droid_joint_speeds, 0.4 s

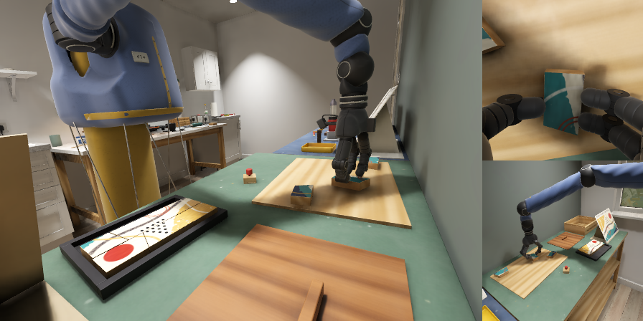R joints 94 20 -118 68 -66 13 68, 941 -165 36, 0 -1 -100, 32 95 -1, 37, tips 0 -30 159, 15 29 160, -15 29 160. Torso joints 732. Camera 929 -769 242, -43 87 -25, 90 42 -7

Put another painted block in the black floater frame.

[0.03, 0.01, 0.02, 0.02, -0.03, 0.01, 0.00, 0.86, 0.000, 0.003, -0.001, 0.000, -0.005, 0.000, 0.000, -0.003, 0.000, 0.000]
